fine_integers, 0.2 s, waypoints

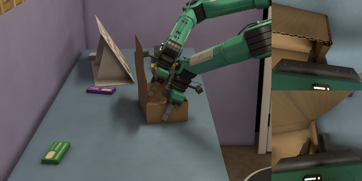R 695 -133 39, 47 0 -88, -2 -100 -1, 40. L 685 106 28, 42 -2 -91, 3 100 -1, 9. Base. Camera 1005 1595 727, -13 -92 -36, -99 16 -4
69460,-13284,3868,-30402,398,-7657,3952,68504,10622,2790,321,27112,-186,921,0,0,0

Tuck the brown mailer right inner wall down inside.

69593,-13515,3744,-30534,485,-7706,652,68608,10747,1793,154,26849,-195,675,-15,0,-2
